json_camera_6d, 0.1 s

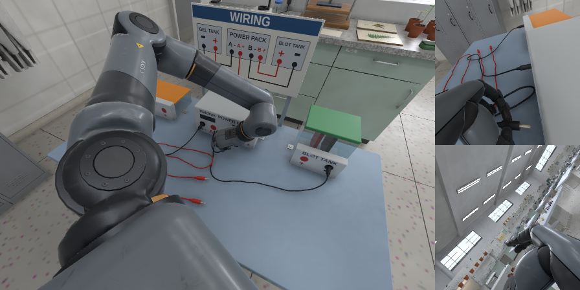R 375 -144 126, 8 -82 56, 99 -1 -16, 96, tips 17 -13 122, 29 106 123, 6 107 125, -18 107 121. L 36 -1 704, 8 41 91, 100 -1 -8, 1, tips 16 -33 107, 25 -56 109, 6 -45 63, -14 -43 56. Base. Head 49 49. Camera 568, 0 -66 -75
{"right": {"position": [0.375, -0.144, 0.126], "rotation": [-0.135, -0.567, -0.813, 0.987, -0.008, -0.159], "gripper": 0.096, "thumb": [0.017, -0.013, 0.122], "index": [0.029, 0.106, 0.123], "middle": [0.006, 0.107, 0.125], "ring": [-0.018, 0.107, 0.121]}, "left": {"position": [0.036, -0.001, 0.704], "rotation": [0.020, -0.913, 0.407, 0.996, -0.015, -0.083], "gripper": 0.001, "thumb": [0.016, -0.033, 0.107], "index": [0.025, -0.056, 0.109], "middle": [0.006, -0.045, 0.063], "ring": [-0.014, -0.043, 0.056]}, "base": [0.000, 0.000, 0.000], "head": [0.853, 0.849]}

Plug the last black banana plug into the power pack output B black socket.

{"right": {"position": [0.376, -0.144, 0.126], "rotation": [-0.135, -0.567, -0.813, 0.987, -0.008, -0.159], "gripper": 0.096, "thumb": [0.017, -0.013, 0.122], "index": [0.029, 0.106, 0.124], "middle": [0.006, 0.107, 0.125], "ring": [-0.018, 0.107, 0.121]}, "left": {"position": [0.037, -0.003, 0.705], "rotation": [0.021, -0.914, 0.405, 0.996, -0.015, -0.085], "gripper": 0.001, "thumb": [0.018, -0.039, 0.105], "index": [0.025, -0.051, 0.106], "middle": [0.006, -0.045, 0.063], "ring": [-0.013, -0.043, 0.056]}, "base": [0.000, 0.000, 0.000], "head": [0.850, 0.849]}
